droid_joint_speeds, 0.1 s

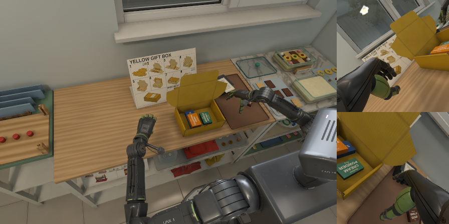R joints 46 43 -47 111 41 -79 38, 514 -182 105, 1 0 -100, 98 20 1, 96, tips 15 -9 124, 22 103 125, 4 103 125, -12 103 122, -27 101 104. L joints -4 58 0 106 95 -29 -39, 500 322 117, 49 -30 -82, -70 42 -58, 25, tips 15 -27 125, 22 -67 125, 4 -67 126, -13 -67 121, -27 -70 109. Torso joints 392. Base. Camera -2 466 980, 53 -24 -82, -31 -95 7

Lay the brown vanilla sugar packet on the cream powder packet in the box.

[-0.04, 0.51, 0.22, -0.49, 0.96, 0.65, -1.33, 0.00, 0.000, 0.000, 0.000, 0.000, 0.000, 0.000, 0.000, 0.000, 0.000, 0.000, 0.000, 0.000, 0.000, 0.000, 0.000, 0.00, 0.00, 0.00, 0.00, 0.00, 0.00, 0.00, 0.74, 0.000, 0.000, 0.000, 0.000, 0.000, 0.000, 0.000, 0.000, 0.000, 0.000, 0.000, 0.000, 0.000, 0.000, 0.000, 0.000, 0.000, 0.000, 0.00]
